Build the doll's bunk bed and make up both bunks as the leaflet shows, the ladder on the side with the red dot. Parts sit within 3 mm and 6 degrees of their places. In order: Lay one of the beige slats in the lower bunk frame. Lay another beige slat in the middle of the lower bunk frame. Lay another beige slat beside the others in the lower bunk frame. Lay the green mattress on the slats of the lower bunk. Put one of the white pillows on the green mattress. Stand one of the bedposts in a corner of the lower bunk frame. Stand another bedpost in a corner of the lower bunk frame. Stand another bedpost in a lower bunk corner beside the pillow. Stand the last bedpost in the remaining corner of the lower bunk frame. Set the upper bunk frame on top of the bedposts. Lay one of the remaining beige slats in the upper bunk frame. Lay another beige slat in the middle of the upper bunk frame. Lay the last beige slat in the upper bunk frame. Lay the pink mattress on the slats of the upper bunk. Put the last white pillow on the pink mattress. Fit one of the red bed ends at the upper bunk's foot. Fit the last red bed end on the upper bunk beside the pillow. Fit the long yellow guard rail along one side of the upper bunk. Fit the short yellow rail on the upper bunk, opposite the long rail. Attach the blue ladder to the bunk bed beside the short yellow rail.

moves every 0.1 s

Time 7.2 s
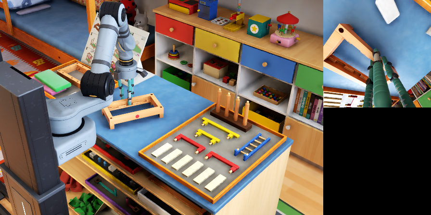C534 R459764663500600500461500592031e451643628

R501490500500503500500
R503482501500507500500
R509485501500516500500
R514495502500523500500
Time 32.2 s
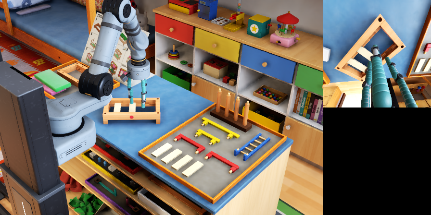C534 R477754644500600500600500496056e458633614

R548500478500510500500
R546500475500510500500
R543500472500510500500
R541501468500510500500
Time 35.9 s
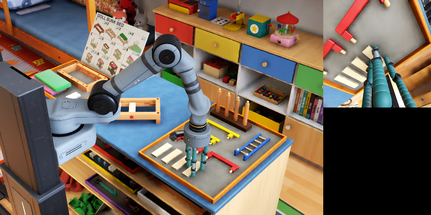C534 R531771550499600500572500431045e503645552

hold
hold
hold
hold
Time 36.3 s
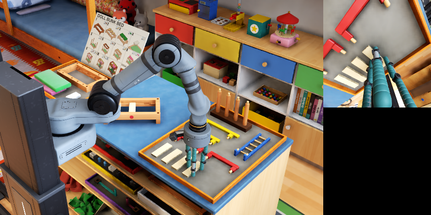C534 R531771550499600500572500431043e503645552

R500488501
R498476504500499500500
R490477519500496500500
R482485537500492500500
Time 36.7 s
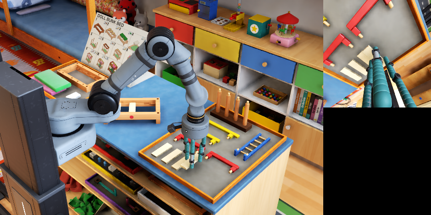C534 R528763556500600500575500434043e497640554

R479491547499489500500
R478492548500489501500
R477493547500489501500
R477493547501489501500
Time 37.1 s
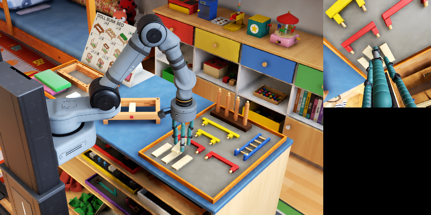C534 R518760577500600499585499448043e490635569

R477492548501489500500
R477492549500489500500
R477493548500489501500
R478493548501489501500
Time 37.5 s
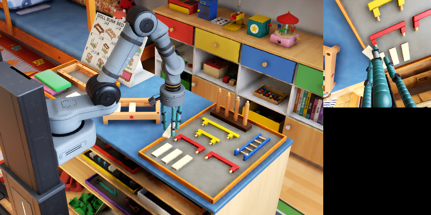C534 R508756598500600499593500463043e481632583

R478493548501489501500
R477494548500489500500
R477496548500489500500
R477498548501489500500
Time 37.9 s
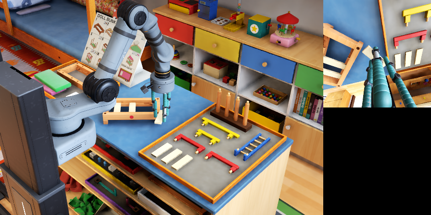C534 R498754619500600499598499479043e473632596

R477500548501489500500
R477500548501489500500
R477500548501489500500
R478501546501489501500
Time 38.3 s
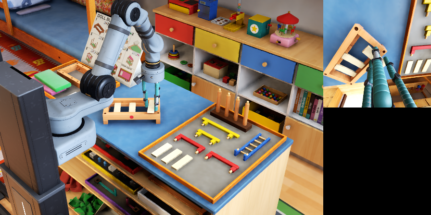C534 R488754640500600499600500496043e466634609

R484505533501492501500
R491509519501496500500
R497507509501498500500
R499503505
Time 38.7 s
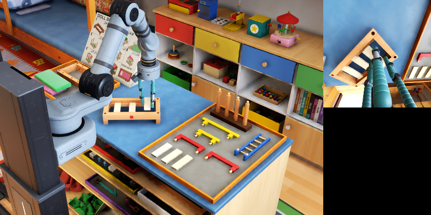C534 R485757648500600500600500502043e464637617

R499501502
R499501501
hold
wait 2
R500501499
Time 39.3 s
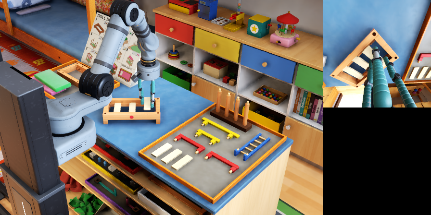C534 R484757648500600500600500502043e464638617

R500502499500499500500
R500503499
R500504500
R500505500
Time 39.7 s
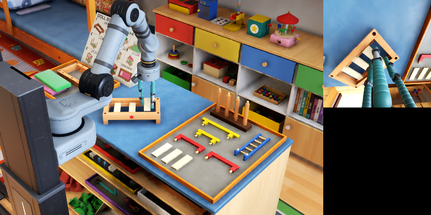C534 R484758648500600500600500503043e464638618

R500505500
R500505500
R500505500
R500505500
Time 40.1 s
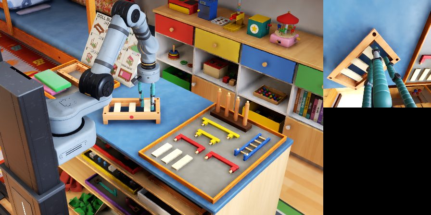C534 R484761648500600500600500503043e465639619

R500505500
R500504500
R500504500
R500505500
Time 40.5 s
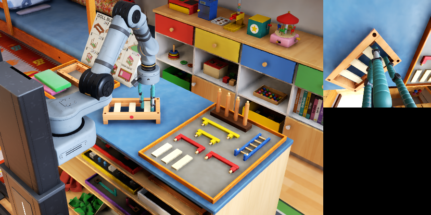C534 R484763648500600500600500503043e465640620

R500506500
R500504500
hold
hold
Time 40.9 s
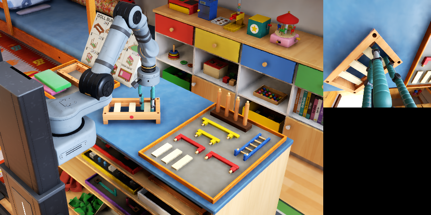C534 R484764648500600500600500503043e466641621

R500500500500500500510
R500500500499500500509
hold
hold
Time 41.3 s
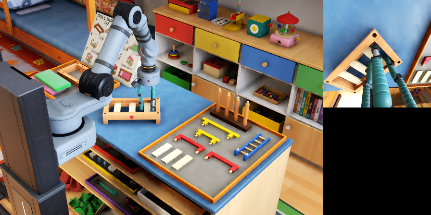C534 R484764648500600499600500503052e466642621

hold
hold
R500489500
R497479502501498500540
R482483508501490500540
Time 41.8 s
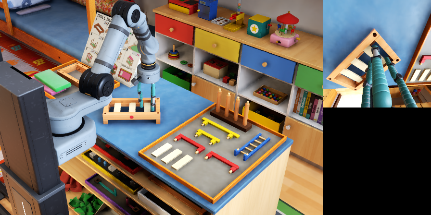C534 R484760648500600500600500504053e464639618

R466493515500482500540
R457498521499477500540
R453500523499474500540
R452500522500473500540
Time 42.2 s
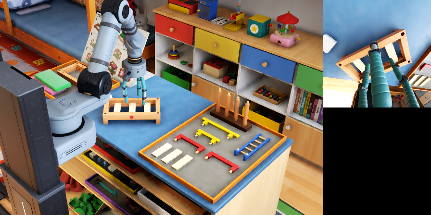C534 R467758657500600499593500536085e453637623

R452499522500473500540
R452499522500474500534
R452500523500474501500
R453500522500473501500
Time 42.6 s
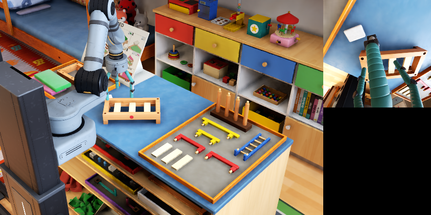C534 R446758666501600499571500570120e439638630

R453500522500473501500
R452499523501474501500
R452499523501474500500
R452500522500474500500
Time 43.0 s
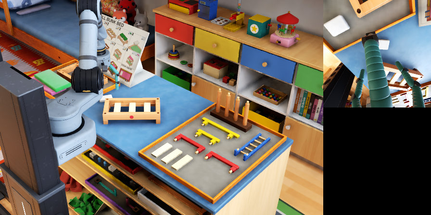C534 R428757675500600500542500591127e426640636

R453500522500474501500
R453500522501474501500
R453500522501474501500
R452499522500474500500
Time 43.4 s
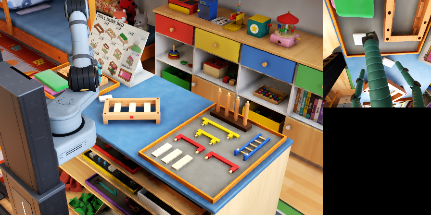C534 R404757686500600500498500600127e413645641

R452499523500474500500
R453500523501474501500
R453500522501474501500
R453499522501474500500
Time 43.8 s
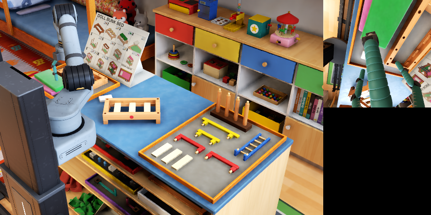C534 R383757695500600499459501591127e399653647

R454500522501475500500
R463500518501479501500
R474500513501485501500
R487500508501492501500
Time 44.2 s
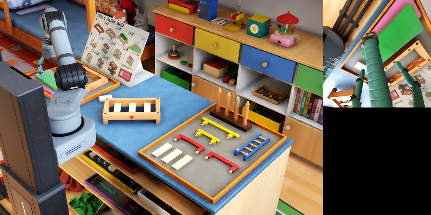C534 R367757703500600499432501574127e387663652

R494500504501497500500
hold
hold
hold
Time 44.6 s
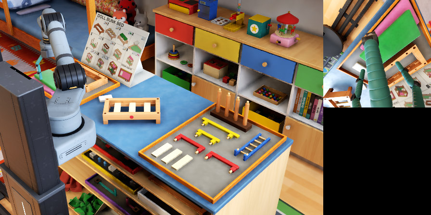C534 R365757704500600500430500572127e386664652

hold
R502511502
R504520503
R504520503500501500500
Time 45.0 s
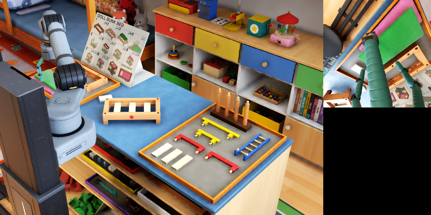C534 R366761704500600500430500572127e386666653

R502514501
R500507500
hold
hold
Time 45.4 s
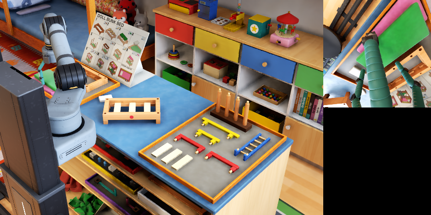C534 R367765705500600500431500572127e386668654

R500500500500500500472
hold
hold
hold
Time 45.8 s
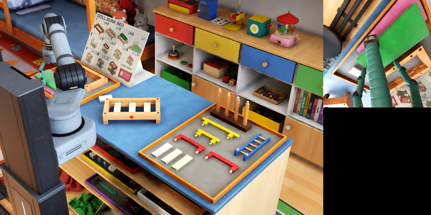C534 R367765705500600500431500572112e386668654

hold
hold
hold
hold
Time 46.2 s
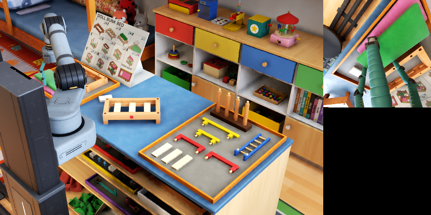C534 R367765705500600500431500572110e386668654

hold
hold
R500492500
R500484500
R500480500
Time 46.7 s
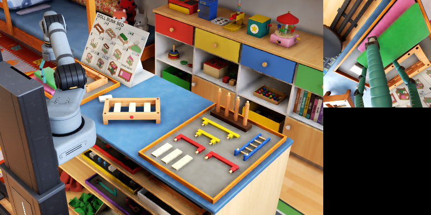C534 R367761705500600500431500572109e386666653

R500482499
R500489500
R501496500500500499500
hold
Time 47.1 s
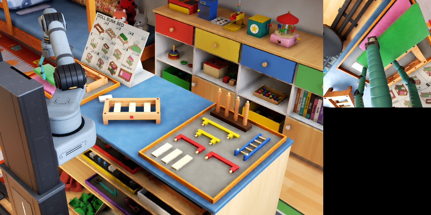C534 R367757705501600500431500572109e387664652

hold
B500499500
B500490500
B500475500
B499462500
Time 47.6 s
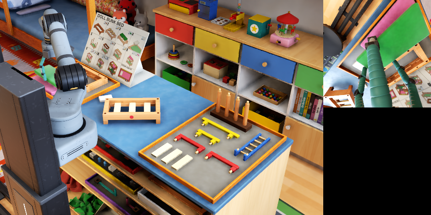C534 R370757702502600500431501572109e390664649

R502498498501500501500 B499459500
R500499499 B500465500
B500480500
hold
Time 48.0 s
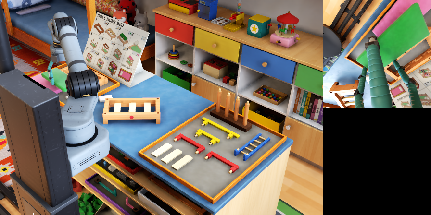C534 R381756691500600501431499572109e401663639

hold
hold
hold
hold
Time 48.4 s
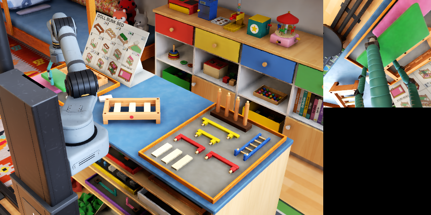C534 R380757692501600500431500572109e400664639

hold
hold
R510499494500510500500
R522498487500520500500
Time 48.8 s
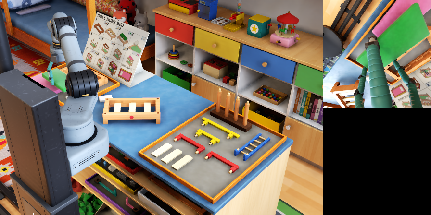C534 R382757691501600501435500576109e401662639

R530497482500525501500
R531496480500527501500
R531497480499529500500
R531497480499529500500
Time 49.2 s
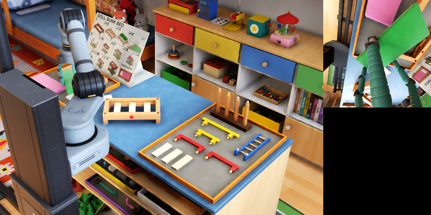C534 R395755683500600501471499596109e411652633

R532497480499529500500
R532497480499529500500
R532497481499529500500
R531497480499529500500
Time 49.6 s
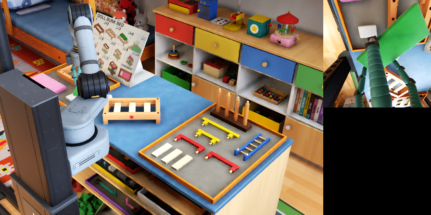C534 R409754674500600501515499599109e421645628

R531498480499529500500
R532499480499529500500
R532499481499529500500
R532499481500529500500
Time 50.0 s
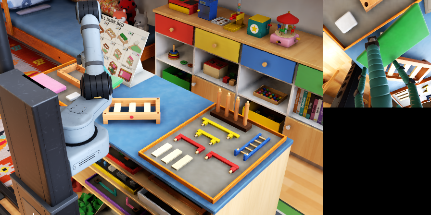C534 R423753665500600500557500582109e430640622

R532500480500529500500
R532500480499528500500
R532500481499528500500
R531500481499529500500
